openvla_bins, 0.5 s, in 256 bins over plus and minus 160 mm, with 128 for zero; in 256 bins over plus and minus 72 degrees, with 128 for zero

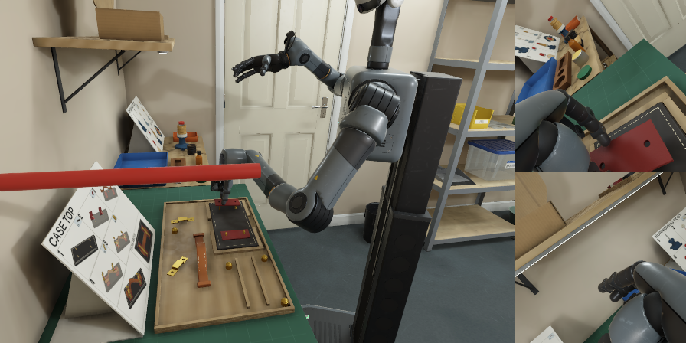R -29 -352 1132, -52 64 -56, -82 -21 53, 96, tips 17 -13 122, 29 106 123, 6 107 125, -18 107 121. L -132 98 1188, -14 92 37, 38 40 -84, 17, tips 16 -22 123, 25 -65 125, 6 -45 63, -13 -42 57. Base. Camera 1440, 5 -92 -38

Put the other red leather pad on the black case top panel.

128 128 128 128 128 128 255 128 128 128 128 128 128 128 128 128 128 128 128 128 130 129 129 128 127 5 128 128 128 128 128 128 128 128 128 128 128 128 128 128 128
